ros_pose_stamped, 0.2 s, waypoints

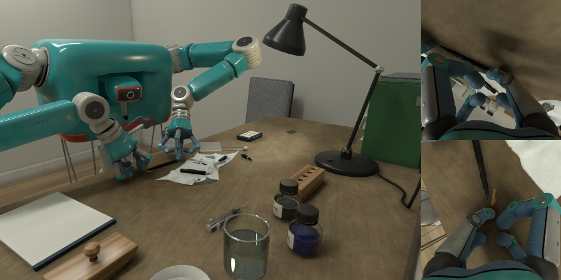R 336 -119 12, 7 48 -87, 39 -82 -42, 6, tips 0 -1 123, 19 0 91, 0 19 91, -19 0 91. L 355 10 13, 42 -52 -74, -50 55 -67, 6, tips 0 0 123, 20 0 91, 0 -19 91, -19 0 91. Camera 930 -500 315, -63 72 -31, 75 66 -1
right_pose: {position: {x: 0.3363, y: -0.1186, z: 0.0118}, orientation: {x: -0.950, y: -0.183, z: -0.082, w: 0.238}}
right_gripper: {position: 0.0064}
right_thumb: {thumb_x: 0.0000, thumb_y: -0.0008, thumb_z: 0.1235}
right_index: {index_x: 0.0189, index_y: 0.0000, index_z: 0.0914}
right_middle: {middle_x: 0.0000, middle_y: 0.0190, middle_z: 0.0914}
right_ring: {ring_x: -0.0194, ring_y: 0.0000, ring_z: 0.0907}
left_pose: {position: {x: 0.3547, y: 0.0101, z: 0.0128}, orientation: {x: -0.329, y: 0.874, z: -0.339, w: 0.115}}
left_gripper: {position: 0.0056}
left_thumb: {thumb_x: 0.0000, thumb_y: -0.0003, thumb_z: 0.1230}
left_index: {index_x: 0.0195, index_y: 0.0000, index_z: 0.0908}
left_middle: {middle_x: 0.0000, middle_y: -0.0193, middle_z: 0.0910}
left_ring: {ring_x: -0.0195, ring_y: 0.0000, ring_z: 0.0909}

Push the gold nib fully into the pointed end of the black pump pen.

right_pose: {position: {x: 0.3341, y: -0.1248, z: 0.0115}, orientation: {x: -0.950, y: -0.183, z: -0.082, w: 0.238}}
right_gripper: {position: 0.0057}
right_thumb: {thumb_x: 0.0000, thumb_y: 0.0002, thumb_z: 0.1236}
right_index: {index_x: 0.0189, index_y: 0.0000, index_z: 0.0912}
right_ring: {ring_x: -0.0190, ring_y: 0.0000, ring_z: 0.0913}
left_pose: {position: {x: 0.3548, y: 0.0101, z: 0.0128}, orientation: {x: -0.329, y: 0.874, z: -0.339, w: 0.115}}
left_thumb: {thumb_x: 0.0000, thumb_y: -0.0003, thumb_z: 0.1229}
left_index: {index_x: 0.0199, index_y: 0.0000, index_z: 0.0908}
left_middle: {middle_x: 0.0000, middle_y: -0.0198, middle_z: 0.0914}
left_ring: {ring_x: -0.0199, ring_y: 0.0000, ring_z: 0.0908}
